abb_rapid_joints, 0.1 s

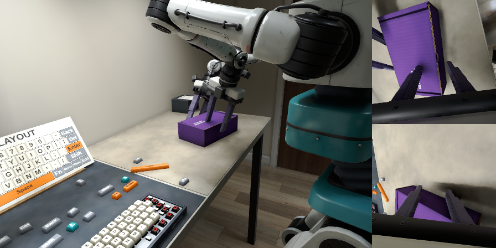R joints 87 19 -105 62 -52 54 27, 571 8 41, -2 57 -82, 3 -82 -57, 60. L joints 108 16 -115 115 -102 68 13, 425 36 69, 32 1 -95, -95 -2 -32, 64. Torso joints 329. Base. Camera -109 683 367, 69 -64 -33, -69 -72 -4
T_ROB_R: MoveAbsJ [87.1,18.6,-105.2,61.7,-52.5,54.5,26.6], vmax, fine, tool0;
T_ROB_R: g_MoveTo 59.6;
T_ROB_L: MoveAbsJ [108.3,15.7,-115.2,115.2,-101.5,67.7,13.2], vmax, fine, tool0;
T_ROB_L: g_MoveTo 64.2;
Set_torso [329.0];
Set_base [0.0,0.0,0.0];

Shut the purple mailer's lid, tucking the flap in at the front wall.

T_ROB_R: MoveAbsJ [88.6,18.9,-104.2,59.8,-51.6,57.6,25.6], vmax, fine, tool0;
T_ROB_L: MoveAbsJ [110.2,17.6,-113.2,115.9,-98.6,69.0,13.6], vmax, fine, tool0;
T_ROB_L: g_MoveTo 26.2;
